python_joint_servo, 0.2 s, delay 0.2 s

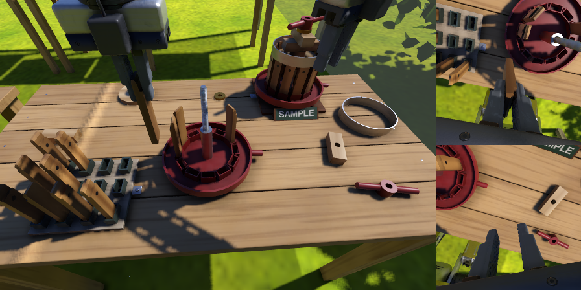R joints 109 45 -90 93 105 -103 19, 458 -219 287, 0 1 -100, 51 -86 -1, 25. L joints 113 32 -91 104 -69 96 73, 395 97 280, 0 0 -100, 1 -100 0, 11. Torso joints 417. Base. Head -3 49. Camera 118 -5 466, 65 -4 -76, -6 -100 0
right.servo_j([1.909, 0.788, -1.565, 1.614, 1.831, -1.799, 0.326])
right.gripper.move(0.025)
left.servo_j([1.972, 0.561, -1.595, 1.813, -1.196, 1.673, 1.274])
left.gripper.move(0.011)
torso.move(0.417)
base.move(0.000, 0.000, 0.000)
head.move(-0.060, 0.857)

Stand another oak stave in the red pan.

left.servo_j([1.957, 0.317, -1.587, 1.634, -1.198, 1.649, 1.334])
left.gripper.move(0.000)
head.move(-0.062, 0.856)
